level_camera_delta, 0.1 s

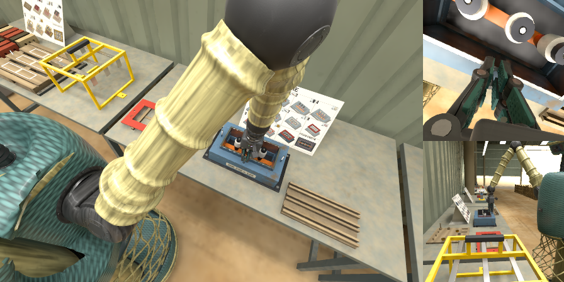R 194 745 446, 0 100 0, 96 0 -29, 9. Base. Camera 863, 4 82 57, 100 -5 0

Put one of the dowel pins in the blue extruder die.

R499502500500500500515 B500500500
